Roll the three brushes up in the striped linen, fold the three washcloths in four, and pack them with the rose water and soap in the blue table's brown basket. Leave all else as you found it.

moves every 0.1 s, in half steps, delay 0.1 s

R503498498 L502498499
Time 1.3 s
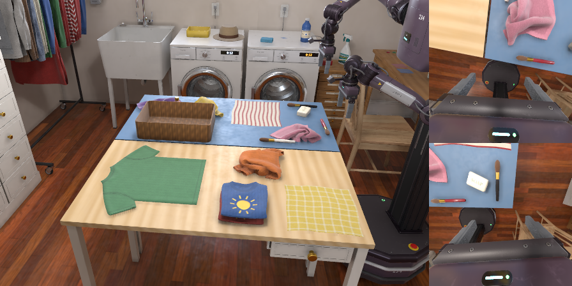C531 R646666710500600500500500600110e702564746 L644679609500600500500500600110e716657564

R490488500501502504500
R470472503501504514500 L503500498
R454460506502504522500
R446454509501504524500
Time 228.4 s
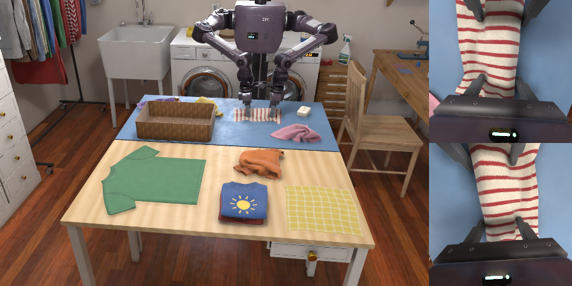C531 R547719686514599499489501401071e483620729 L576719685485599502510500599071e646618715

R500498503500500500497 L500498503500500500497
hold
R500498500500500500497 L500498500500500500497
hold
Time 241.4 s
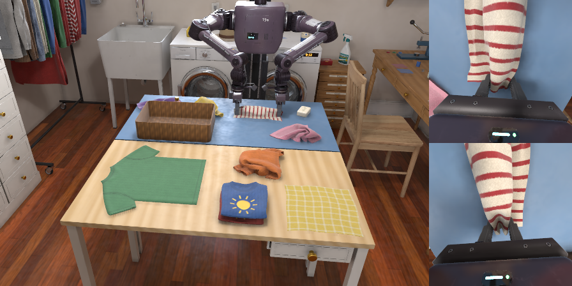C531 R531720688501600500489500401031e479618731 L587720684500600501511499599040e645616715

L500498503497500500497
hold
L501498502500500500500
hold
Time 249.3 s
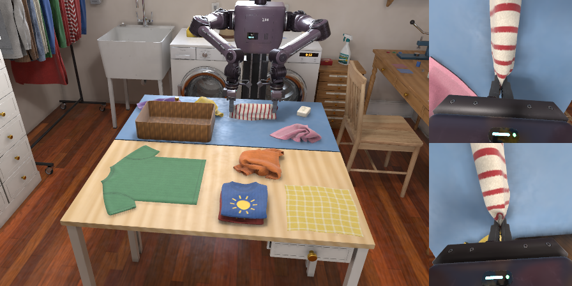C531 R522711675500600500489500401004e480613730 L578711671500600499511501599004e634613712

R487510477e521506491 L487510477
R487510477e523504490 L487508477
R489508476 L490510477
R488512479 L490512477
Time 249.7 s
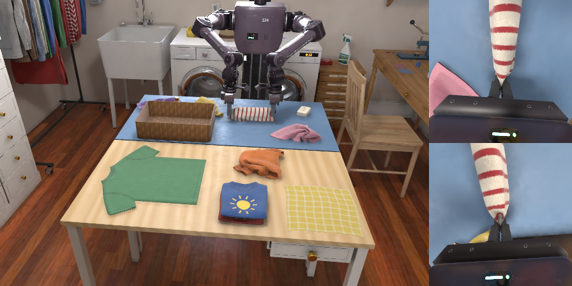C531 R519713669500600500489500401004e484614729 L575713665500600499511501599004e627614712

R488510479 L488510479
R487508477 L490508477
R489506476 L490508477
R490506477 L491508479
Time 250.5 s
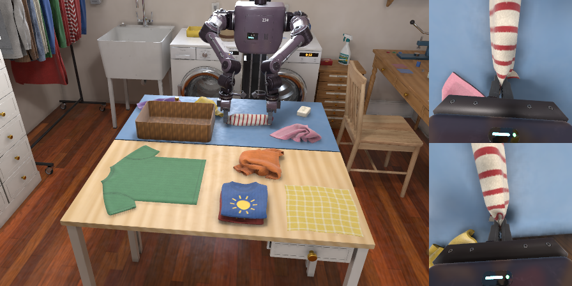C531 R514717658500600500489500401004e494619726 L570717655500600500511500599004e612620712

R491502482 L494504482
R491504482 L495506484500498500500
R492504483 L497506482e428546525
R496500488 L493500488497500500500e444538523
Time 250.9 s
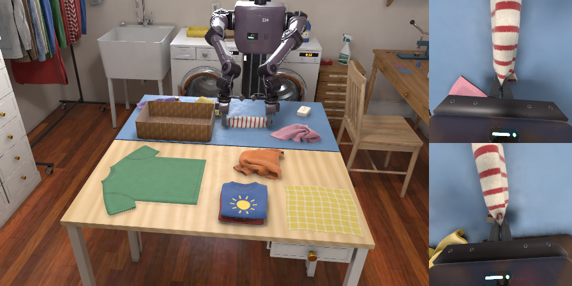C531 R512719653500600500489500401004e501623724 L568719649500600500510500599004e601625715

Le474520512
R499498506 L504496505
L506496508500500500500
hold
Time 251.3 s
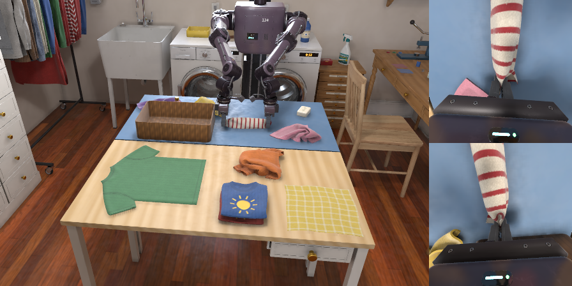C531 R511719651500600500489500401004e507626724 L567719647500600499510501599004e594630718

hold
R499498506499500498510 L505498506500500500510e503498498
R499498506497500500518 L505498504498500501518e509494495
R498498504496500501500 L505498504496500501500
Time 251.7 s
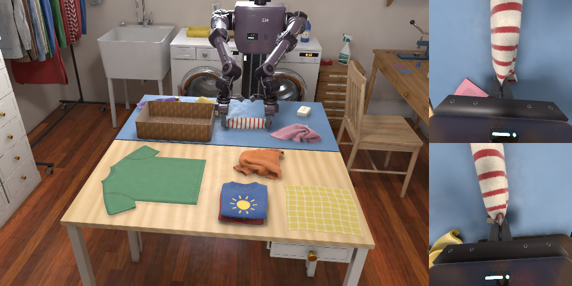C531 R511719650500600500489500401004e506626724 L567719647500600499511501599004e594629717

R498498501496500501531 L505496504496500501530
R498496501493502501500 L505494504496500501500
R501494502493500501510 L504494502494500502514
R500492503493500501500 L502494503494500502500
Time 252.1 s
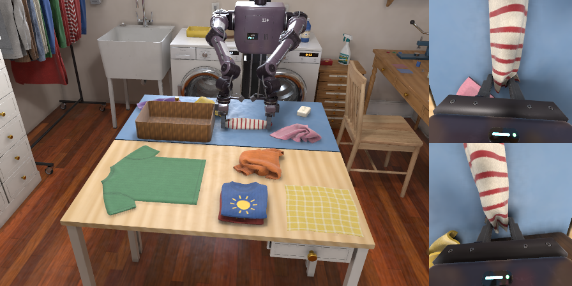C531 R511719649500600496489496401035e502625724 L568719646500600497511503599034e598627716

R501494504496500501504 L504492505496500501504
R500492503496500501500 L504492505494500499500
R501492502 L504492505
L504494505
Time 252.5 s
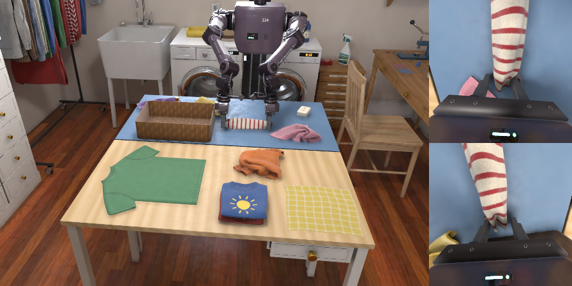C531 R511718649499600492489492401046e498623725 L567718645499600492511508599046e603624714

hold
hold
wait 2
R501498507
R500498510 L505498509
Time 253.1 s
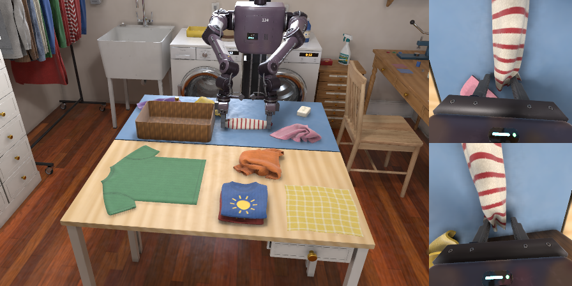C531 R511717648499600492489492401046e498622725 L567717645499600492511508599046e603624714

R500496510 L506498511
hold
R502498506
hold
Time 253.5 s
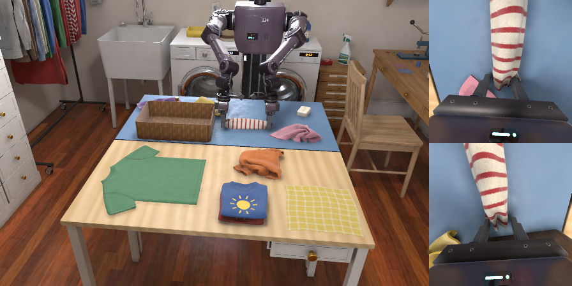C531 R511717649499600492489492401046e496622725 L568717645499600492511508599046e605623713

hold
hold
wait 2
R501484507 L502484506498500501500
R501468507 L502468506
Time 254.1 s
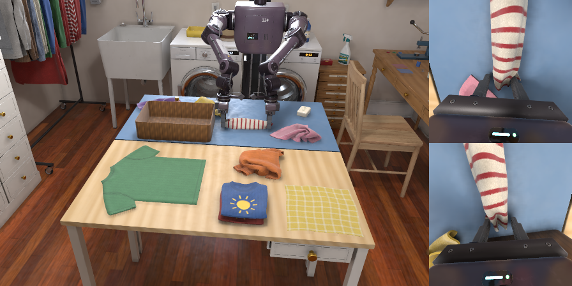C531 R511717649499600492489492401046e497622725 L568717645499600492511508599046e605623713

R499460506498500501500 L503460508
R501460507 L502462509
R502460509 L502462509
R503460510 L501462512
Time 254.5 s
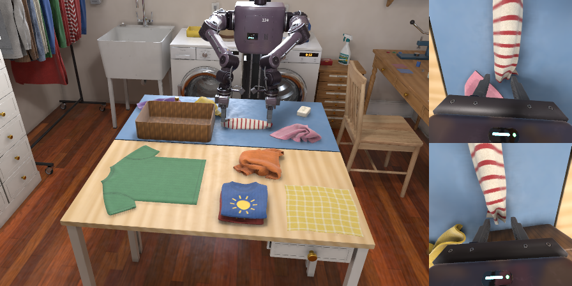C531 R511709650499600491489491401046e493617726 L568709646499600491511509599046e608618713

R504462515 L504462515
R506464521502500499497 L508464517500500500497
R510464525503500500500 L510466523503500500500
R514466532504500499500 L514468525504500499500
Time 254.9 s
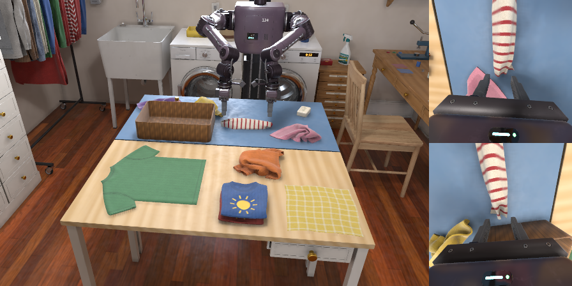C531 R512702652499600491489491401046e490612727 L568702648499600491511509599046e613612712

R518470537504500499500 L516472528504500499500
R521474540506500501497e498480504 L516476531504500499496
R521476540507500499500e501478504 L518480529507500499500
R519480541507500499500e502480503 L518484529507500499500
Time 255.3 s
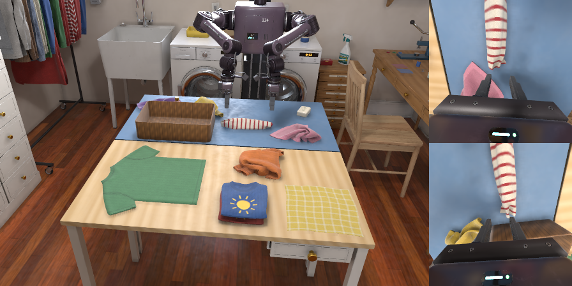C531 R516695659499600494489494401040e486607729 L571696653499600494511506599040e619607712

R518484539507500499500 L518488529507500499500e512486503
R518488537 L515490526
R511492524e504492499 L509492518503500500500
R505496509502500499500 L505498509502500499497
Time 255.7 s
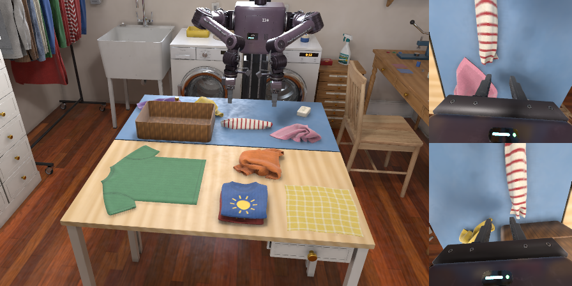C531 R520692667500600499489499401040e484603730 L575693659500600499511501599040e624604713

R501498502 L501498502
L500500500500500500497
L500500503500500500497
hold
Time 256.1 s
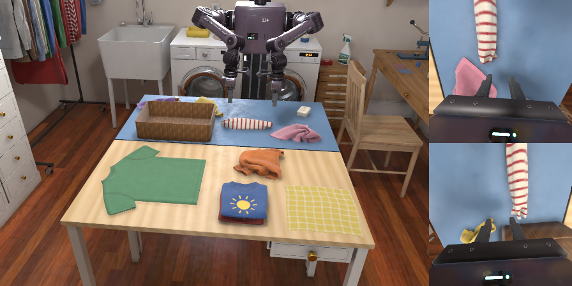C531 R520692667500600500489500401040e484602731 L575693659500600500511500599037e624604713

hold
L502498503
hold
hold
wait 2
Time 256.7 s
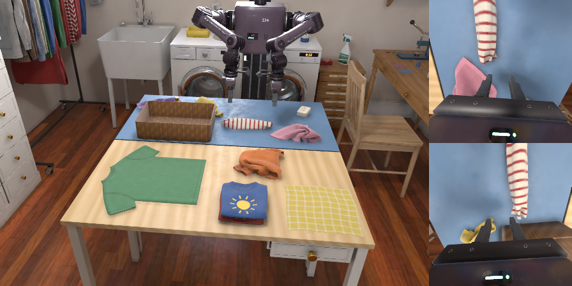C531 R520692667500600500489500401040e484602731 L575693659500600500511500599037e624604713

R501500502 L501498502
L500498500
R501498502
hold
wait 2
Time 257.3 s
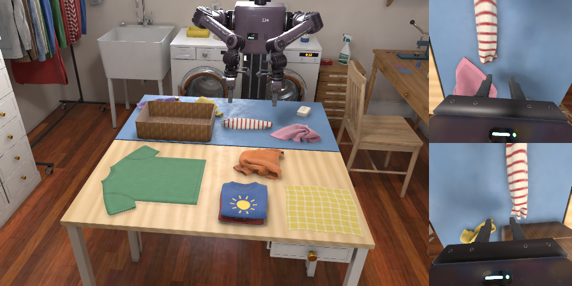C531 R520692667500600500489500401040e484602730 L575693659500600500511500599037e623604713

B500502500
B501510500
B503522500
B505534501
B506544501
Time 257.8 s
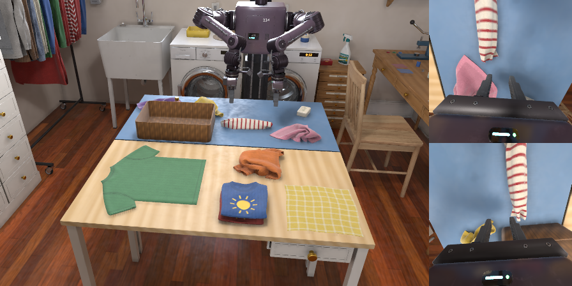C531 R523692666501600499489500401040e489602729 L578693658501600500511500599037e628604712

B507552501
B508558501
L498498504 B508560501
B508560501
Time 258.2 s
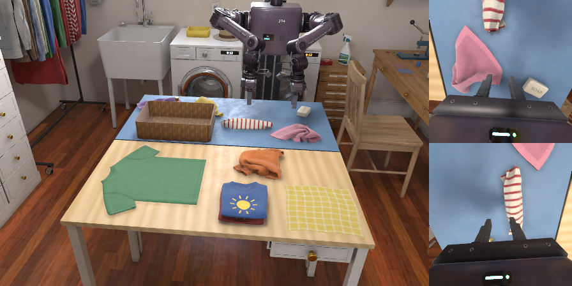C531 R544692661500600500490500401040e511602724 L598693653500600500510500599037e650604707

B508558501
B507554501
B506547501
B505538501
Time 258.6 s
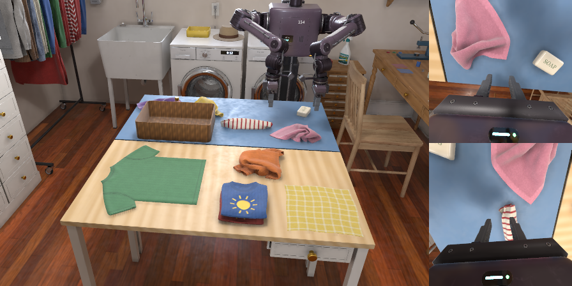C531 R572692654500600500490500401040e536602717 L627693646500600500510500599037e675604701

R495500504500500500500 B504527500
R492500503 B502515500
hold
hold
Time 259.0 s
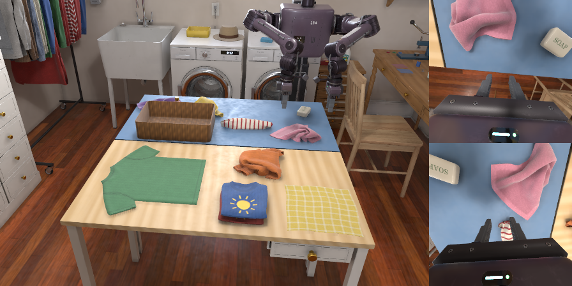C531 R586692651500600500490500400040e549602714 L640693643499600500510500600037e687604698

hold
hold
hold
hold
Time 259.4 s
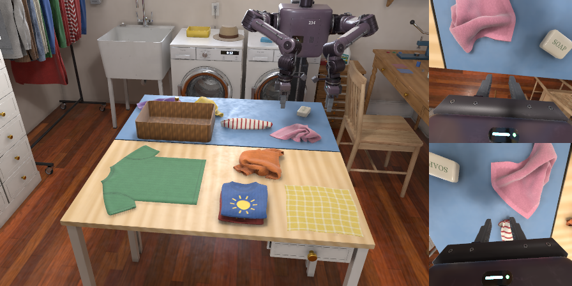C531 R584692651500600500490500401040e549602714 L639693643500600500510500599037e687604698

hold
hold
hold
hold
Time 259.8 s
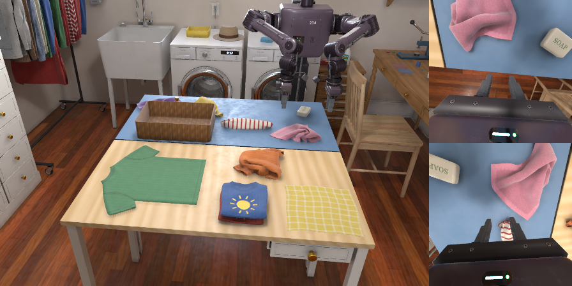C531 R585692651500600500490500400040e549602714 L639693643500600500510500600037e688604698

R501502502 L502502503
R501514502e508520497 L502514503e492520499
R501530504e508536497 L502530503e492536499
R501540504e508546497 L500540503e492546499
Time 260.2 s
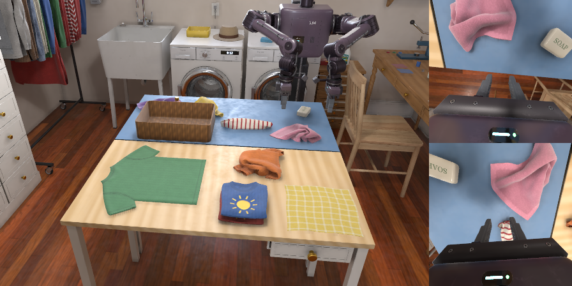C531 R585693651500600500490500400040e549603714 L639694643500600500510500600037e688605698

R500538503e508544497 L498538501e492546499
R500528503e508534497 L500528503e492536499
Re508518497 L501512504
hold
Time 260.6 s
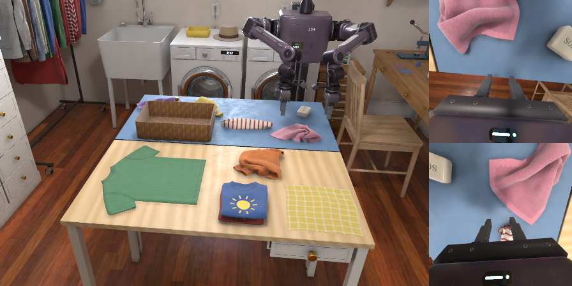C531 R585701651500600500490500400040e549612714 L639702643500600500510500600037e687614698

hold
hold
hold
R497500487500488503497 L486500505500502500500e480500500
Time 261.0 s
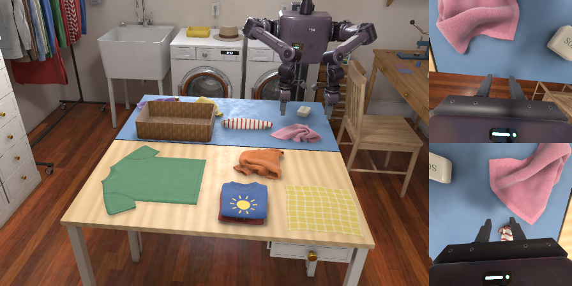C531 R585702651500600500490500400040e549612714 L639703643500600500510500600037e687614698

R495500474499476506500 L473500508500502500497e466494501
R494500469499472506500 L466500509500504500500e461496502
R491502469498470507494 L466502509
R488502469498470507500 L465506510500504500500
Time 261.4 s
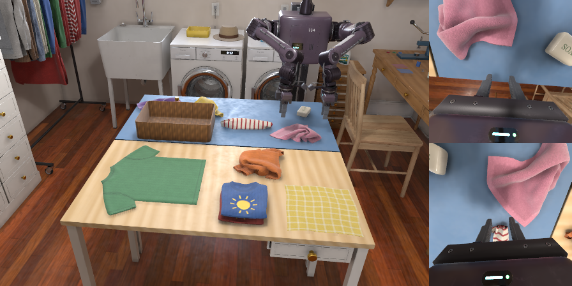C531 R584702646497600500504500400037e555612712 L634703644500600500512500599037e683613698

R489502466498468507500 L465508510500504500500
R489504466498466507500 L466510511500504500500
R487506467498466507500 L467512510500504500497
R487508470498468504500 L469512509
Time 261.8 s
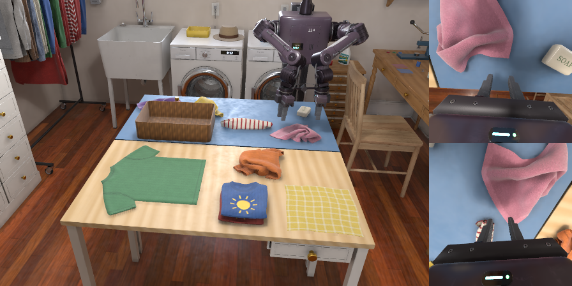C531 R581703638493600497529500404033e564614710 L626705646500600500514500599034e676614698

R485510471498468504497 L471514508500504500500
R484510472496468505500 L475516507
R484514477498468504500e532540493 L478518507498502501500
R484522479497470502500e526552495 L482520506498502501500
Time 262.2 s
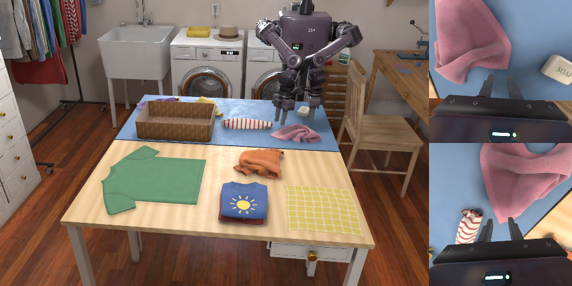C531 R578705631490599494552500414033e571618709 L620708647500600500517500599031e670617699

R482534483497472502500e523556497 L484524505500504500500
R483540488498478501500e522550498 L490526503
R488542494498484501500 L494528505
R496538501 L498528504
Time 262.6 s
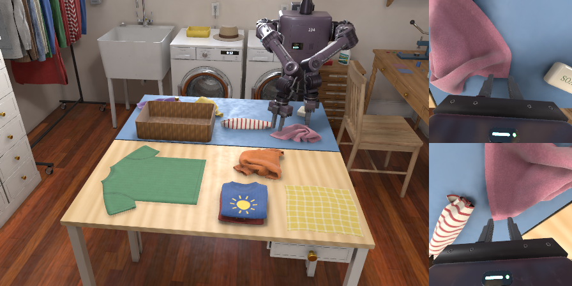C531 R574712626490599491568500427030e575627708 L616714647500600500519500598031e666621700

R499532506 L501526504
R501518507 L502516503
hold
hold
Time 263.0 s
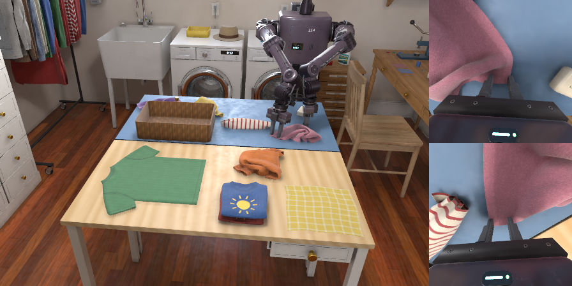C531 R573719625490599490571500429030e576633708 L615719647500600500519500598031e664625700

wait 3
R499502508 L502500503
L502504503
L502506503
L502506503
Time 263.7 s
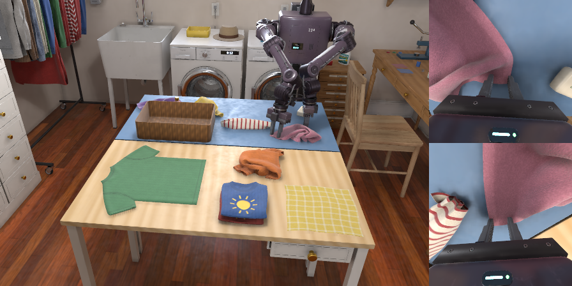C531 R573719625490599490571500429030e576633708 L615720647500600500519500598031e664625700

R499504508500500500495 L502508503500500500495
hold
hold
R501506507 L502506503
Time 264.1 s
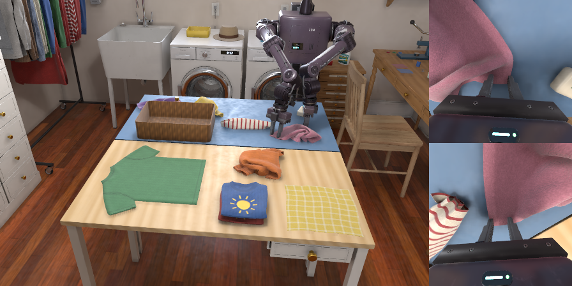C531 R573719625491599490571499429030e576633708 L615720647500600500519500598031e664625700

hold
hold
R499504508501500502495 L502506506502500499495
hold
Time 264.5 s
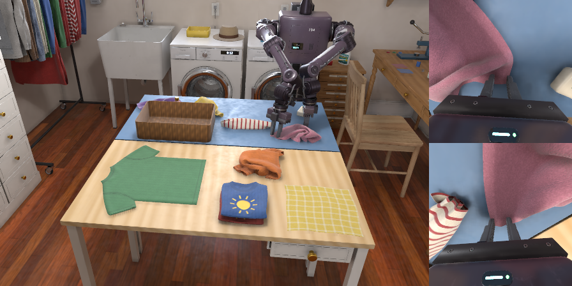C531 R573719625490599490571500429021e576633708 L615720647500600499519501598022e664625700

R501504507500500500500
hold
R499504508500500500495 L502506506501500502495
hold
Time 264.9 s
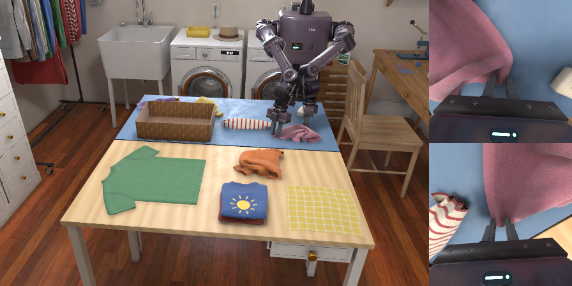C531 R573719625490599490571500429016e577633708 L615720647500600500519500598017e664625700

hold
hold
R501504507500500500496 L504506505502500499495
hold
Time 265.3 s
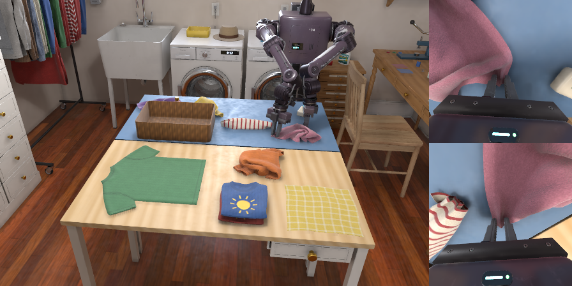C531 R573719625490599490571500429016e576633708 L615720647499600500519501598017e664625699

hold
hold
R499506508500500500497 L504506505500500500496
R499504508500500500497
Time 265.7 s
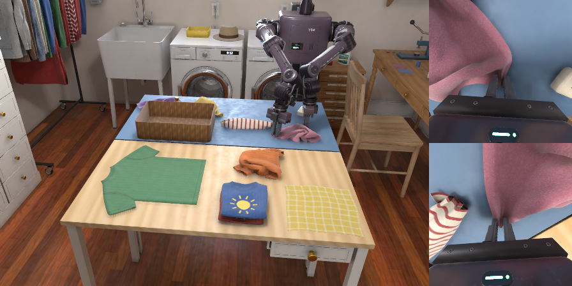C531 R573719625490599490571499429012e576633708 L615720647500600500519500598012e664625700

R499504508503500500497
hold
R501504507500500500500 L504508505502500499497
hold
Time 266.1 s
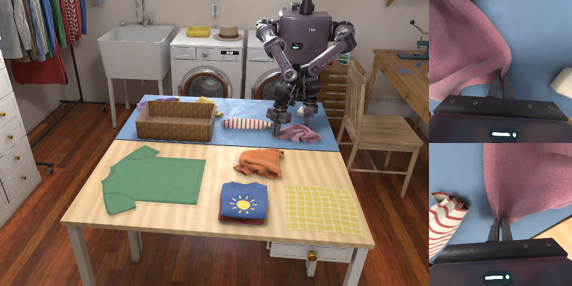C531 R573719625490599490571500429004e577634708 L615720647499600499519501598004e665625699

R499504508500500500497 L502506506
hold
L502506506502500499497
R501506507500500500505
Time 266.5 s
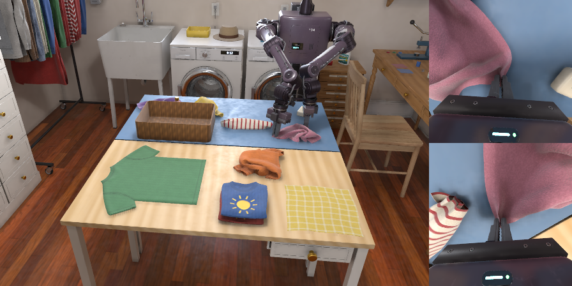C531 R573719625490599490571500430004e577633708 L615720647500600500519500598004e664625700

R501504507
L502508506500500500505
hold
hold
